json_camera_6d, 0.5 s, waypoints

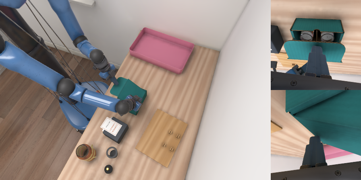R 29 65 1115, 43 -12 90, -77 -58 28, 0. L -124 -46 1098, 39 63 67, 59 -73 34, 0. Base. Camera 1123, -6 -46 -89
{"right": {"position": [0.029, 0.065, 1.115], "rotation": [-0.482, 0.808, 0.340, -0.766, -0.577, 0.285], "gripper": 0.000}, "left": {"position": [-0.124, -0.046, 1.098], "rotation": [-0.707, -0.263, 0.656, 0.588, -0.734, 0.339], "gripper": 0.000}, "base": [0.000, 0.000, 0.000]}

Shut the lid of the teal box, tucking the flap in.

{"right": {"position": [0.033, 0.068, 1.117], "rotation": [-0.482, 0.808, 0.340, -0.766, -0.577, 0.285], "gripper": 0.000}, "left": {"position": [-0.127, -0.043, 1.105], "rotation": [-0.707, -0.263, 0.656, 0.588, -0.734, 0.340], "gripper": 0.000}, "base": [0.000, 0.000, 0.000]}
